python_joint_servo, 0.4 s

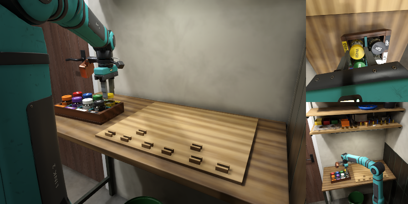R joints -27 0 104 0 76 -69, 589 267 96, 0 0 -100, -99 -10 0, 41. Camera -65 -295 331, 84 44 -31, 46 -89 -2
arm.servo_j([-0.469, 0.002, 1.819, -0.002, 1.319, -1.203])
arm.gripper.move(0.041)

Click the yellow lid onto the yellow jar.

arm.servo_j([-0.469, 0.009, 1.848, -0.002, 1.284, -1.204])
arm.gripper.move(0.032)
